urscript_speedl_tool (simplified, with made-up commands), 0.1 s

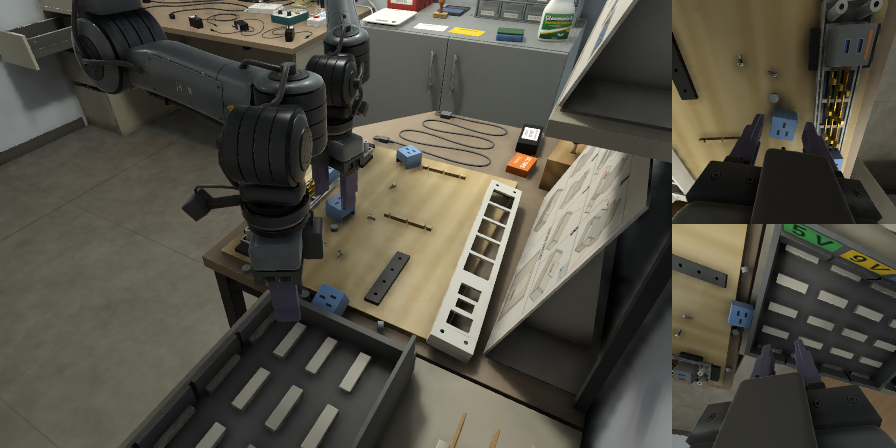R -68 407 364, 0 100 0, -1 0 -100, 31. L -15 462 660, 0 100 0, -72 0 70, 56. Base. Camera 531, -2 63 78, 100 3 0

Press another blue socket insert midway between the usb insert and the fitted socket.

right: speedl(in_tool([0.000, 0.000, 0.000, 0.00, 0.00, 0.00]), a=5)
right: rq_move(171)
left: speedl(in_tool([0.000, 0.000, 0.000, 0.00, 0.00, 0.00]), a=5)
left: rq_move(101)
set_base([0.000, 0.000, 0.00])
